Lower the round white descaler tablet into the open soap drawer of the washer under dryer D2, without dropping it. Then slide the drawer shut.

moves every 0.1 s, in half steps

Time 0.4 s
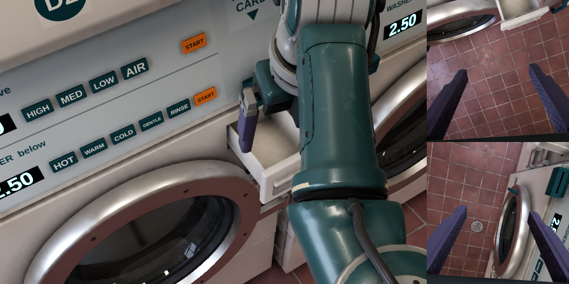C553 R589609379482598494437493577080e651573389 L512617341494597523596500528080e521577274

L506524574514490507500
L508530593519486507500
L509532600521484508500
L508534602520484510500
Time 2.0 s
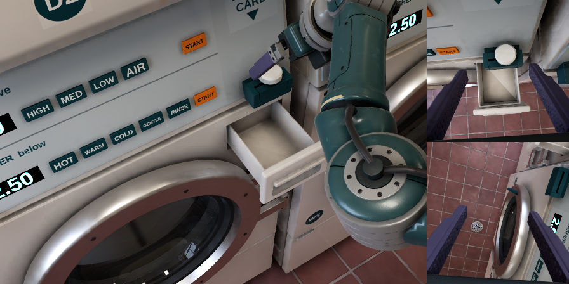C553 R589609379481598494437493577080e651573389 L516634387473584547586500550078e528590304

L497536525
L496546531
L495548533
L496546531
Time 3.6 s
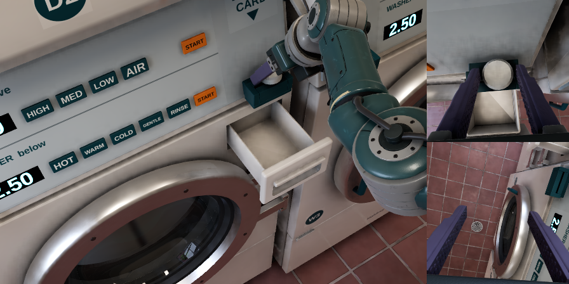C553 R589609379482598494437493577080e651573389 L514650398473584547587500550042e537595315

hold
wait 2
L501498498500500500497
L501488494
L503480484
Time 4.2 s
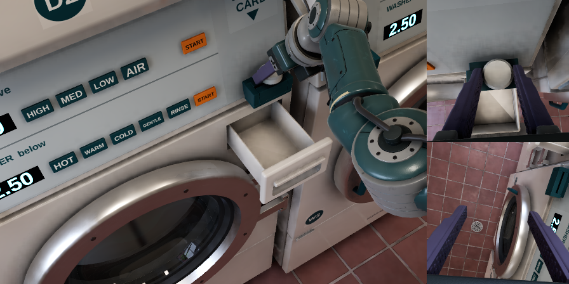C553 R589609379482598494437493577080e651573389 L514650398473584547586500550039e537595314

L505484462
L506496443
L505504440
L506506452498500499500
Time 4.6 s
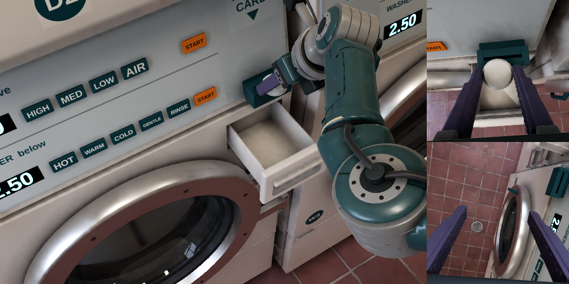C553 R589609379481598494437493577080e651573389 L515647389472584547586500550039e531596304

L505504471
L501502489
hold
hold
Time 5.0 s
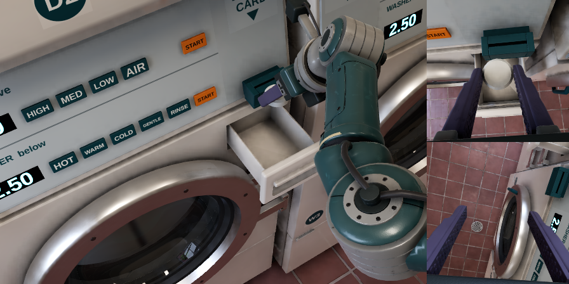C553 R589609379482598494437493577080e651573389 L515648384473584547586500550039e529596301

hold
R500510500e500510500 L500510500e499508502
R500528500e500528500 L500528500e498524499
R500544500e500542500 L500542500e500540500
R500548500e502546501 L500546500e500544500
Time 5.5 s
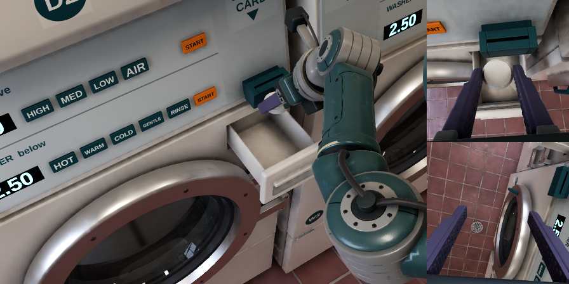C553 R589615379482598494437493577080e651578389 L515654384473584547586500550039e529601301

R500546500e500544500 L500546500e500544500
R500536500e500540500 L500536500e498540499
R500520500e498524499 L500520500e498526499
hold
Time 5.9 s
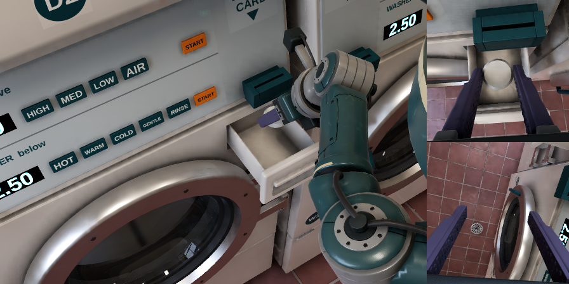C553 R589623379482598494437493577080e651586389 L515661384473584547586500550039e529609301

hold
hold
L500502500
hold
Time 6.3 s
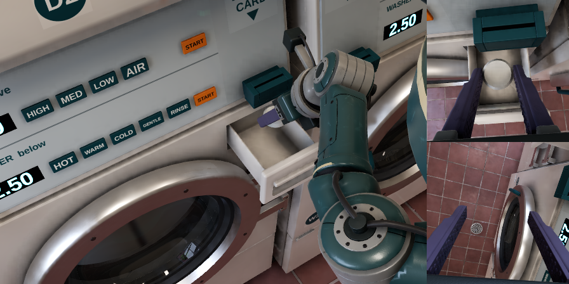C553 R589622379482598494437493577080e651586389 L515661384473584547586500550039e529609301

L499512502
L499528502
L499558502
L500584504
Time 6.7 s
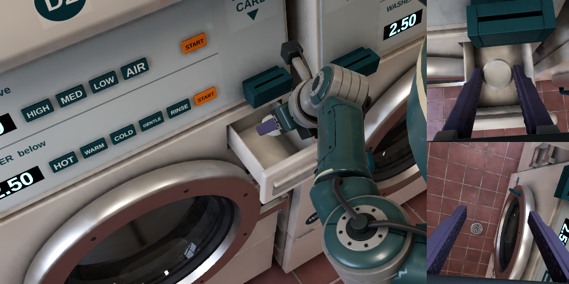C553 R589622379482598494437493577080e651586389 L515670385473584547586500550039e531611301

L500590504
L498580504
L497560501
L499544502
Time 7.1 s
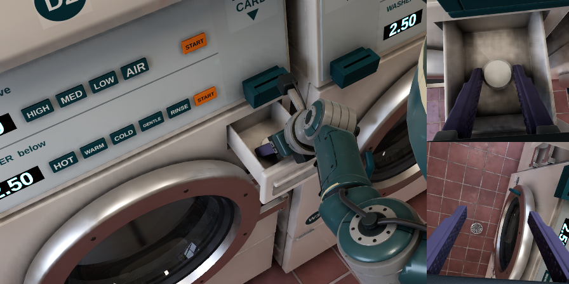C553 R589622379482598494437493577080e651586389 L515685385473584547586500550039e536618304

L499524502
L500512500500500500512
hold
hold
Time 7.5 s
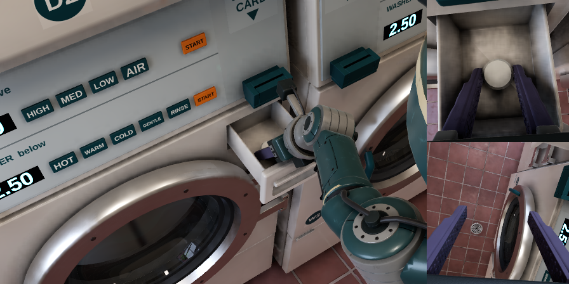C553 R589622379481598494437493577080e651586389 L515687386473584547587500550039e537619305

hold
hold
hold
hold
hold
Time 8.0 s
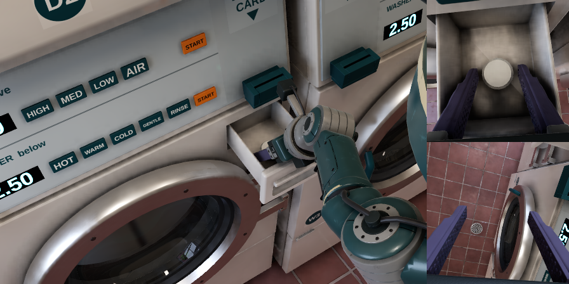C553 R589622379482598494437493577080e651586389 L515688386473584547587500550051e537619305

L502484496
L504466491
L508438484
L513418477
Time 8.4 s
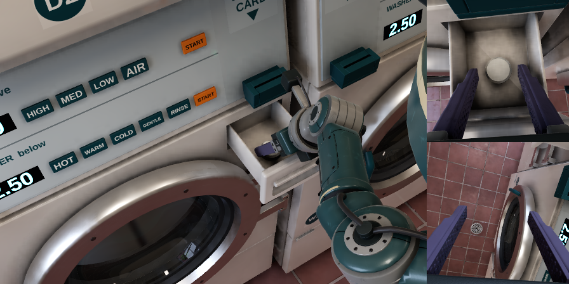C553 R589622379481598494437493577080e651586389 L516678383473584547587500550051e534617302

L517418470
L522430464
L533454449495500497500
L542474436494500495500
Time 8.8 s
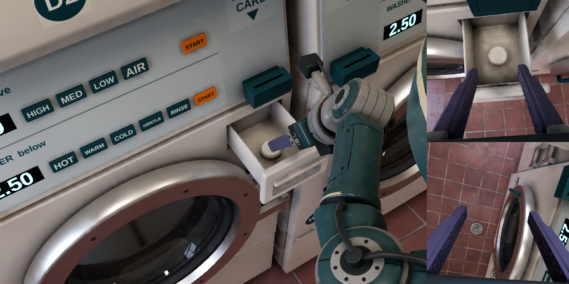C553 R589622379481598494437493577080e651586389 L522665374473585546587500550051e528612293

L542496436492500494500
L536512444493498497500
L527532462495500497500
L515548478
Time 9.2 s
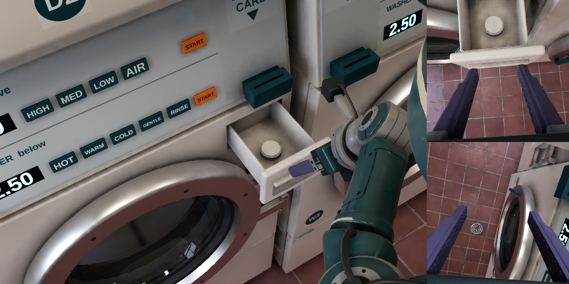C553 R589622379482598494437493577080e651586389 L529669364475587542587500550051e527612286

L502548496e506510501
L495538511
L486520524
L481508535
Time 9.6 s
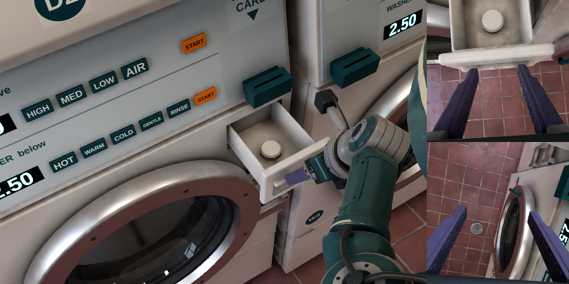C553 R589623379482598494437493577080e651586389 L527676367476587542587500550051e528614288

L471500550504498502500
L463498562507500503500
L460498569507500503500
L458498573509500504500
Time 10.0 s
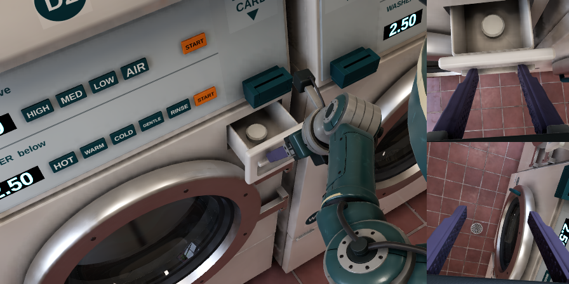C553 R589623379482598494437493577080e651586389 L519676379474586545586500551051e531615297

L460498569508500506500
L463496562508500506500
L472496549
L480498532
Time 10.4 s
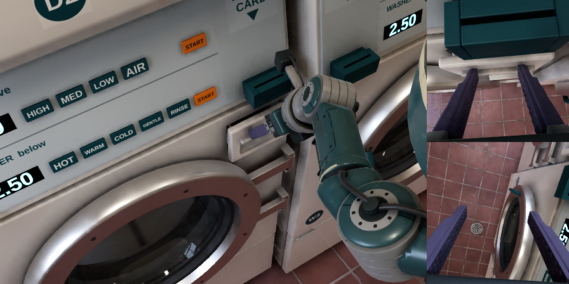C553 R589623379482598494437493577080e651586389 L513676391472583548586500551051e536614307

L488498521
L492498512
L491498514
L490498515
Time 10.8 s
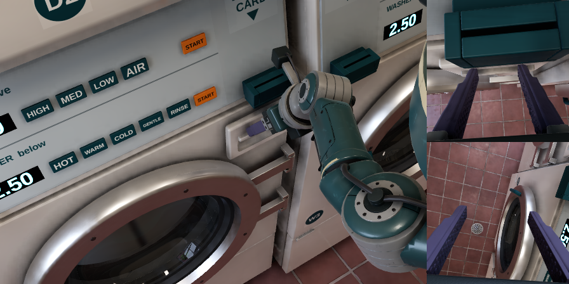C553 R590623379482598494437493577080e651586389 L512676392472584547586500550051e537614310

L490498515
hold
hold
L489498519
L488498521
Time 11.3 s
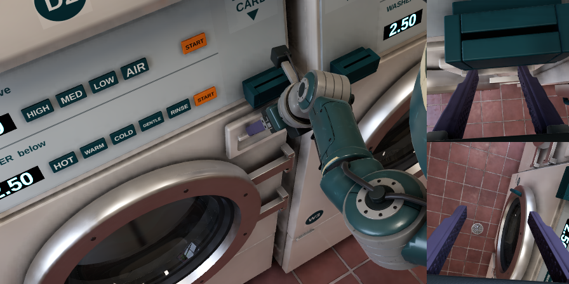C553 R590623378482598494437493577080e651586389 L512676392472584547586500551051e537613311

hold
hold
L499496502504500502529
L508492484
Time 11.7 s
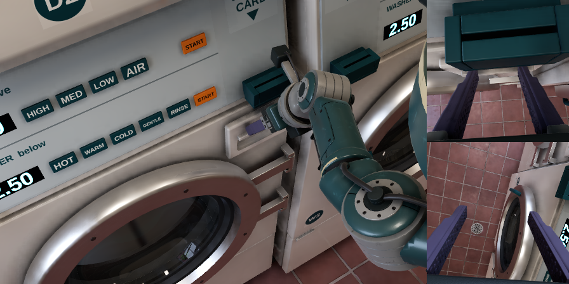C553 R589623379482598494437493577080e651586389 L512675392472583548586500550051e537614310

L523480458
L536468435
L535442437498500499500
L529424450
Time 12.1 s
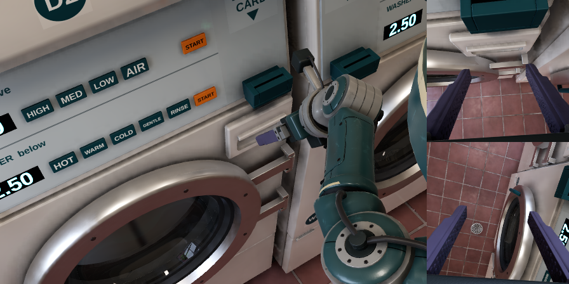C553 R589622379481598494437493577080e651586389 L519666381472583548586500550076e530613298

L519432465
L514452476496500498500
L507476486
hold
